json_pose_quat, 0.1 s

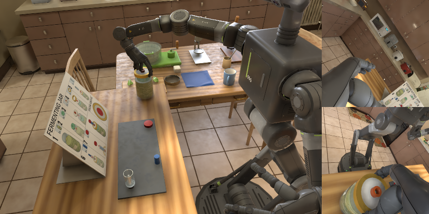R 464 -435 1052, 0 -1 -100, -70 71 0, 87, tips 16 -3 124, 25 99 126, 6 99 125, -10 42 56, -22 42 51. L 317 443 1239, 63 -77 -9, -75 -64 19, 96, tips 15 12 123, 21 -106 124, 4 -106 125, -13 -107 122, -28 -104 102. Base. Camera 521 725 1718, -10 -78 -62, -99 16 -5
{"right": {"position": [0.464, -0.435, 1.052], "rotation": [0.003, 0.379, -0.925, 0.003], "gripper": 0.087, "thumb": [0.016, -0.003, 0.124], "index": [0.025, 0.099, 0.126], "middle": [0.006, 0.099, 0.125], "ring": [-0.010, 0.042, 0.056], "little": [-0.022, 0.042, 0.051]}, "left": {"position": [0.317, 0.443, 1.239], "rotation": [0.345, 0.694, -0.249, 0.580], "gripper": 0.096, "thumb": [0.015, 0.012, 0.123], "index": [0.021, -0.106, 0.124], "middle": [0.004, -0.106, 0.125], "ring": [-0.013, -0.107, 0.122], "little": [-0.028, -0.104, 0.102]}, "base": [0.000, 0.000, 0.000]}

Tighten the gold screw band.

{"right": {"position": [0.465, -0.436, 1.049], "rotation": [-0.001, 0.174, -0.985, 0.002], "gripper": 0.072, "thumb": [0.017, 0.018, 0.125], "index": [0.024, 0.088, 0.127], "middle": [0.006, 0.086, 0.125], "ring": [-0.010, 0.042, 0.057]}}
